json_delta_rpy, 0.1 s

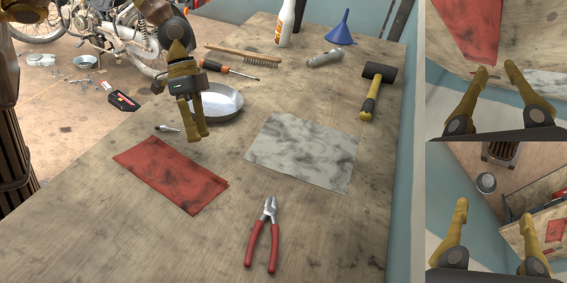R 365 7 250, 0 0 -100, 0 100 0, 100. L 537 561 75, 55 11 -83, -68 63 -37, 33. Camera 1127 341 543, -72 32 -61, 34 94 8

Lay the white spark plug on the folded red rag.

{"left": {"position": {"x": -22.1, "y": -9.5, "z": -1.1}, "rotation": {"roll": 2.7, "pitch": 2.3, "yaw": 4.9}, "grip": 0.38}}
